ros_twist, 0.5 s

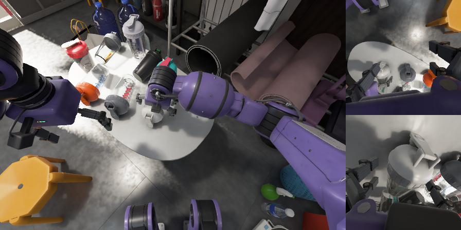R 603 49 471, 26 17 -95, 19 96 23, 128. L 430 232 647, 0 0 -100, 0 100 0, 128. Camera 258 -4 1025, 47 -3 -88, -7 -100 0

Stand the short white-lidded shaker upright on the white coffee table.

right_twist: {linear: {x: 0.000, y: 0.001, z: 0.000}, angular: {x: 0.00, y: 0.00, z: 0.00}}
right_gripper: {position: 0.070}
left_twist: {linear: {x: 0.000, y: 0.000, z: 0.000}, angular: {x: 0.00, y: 0.00, z: 0.00}}
left_gripper: {position: 0.128}
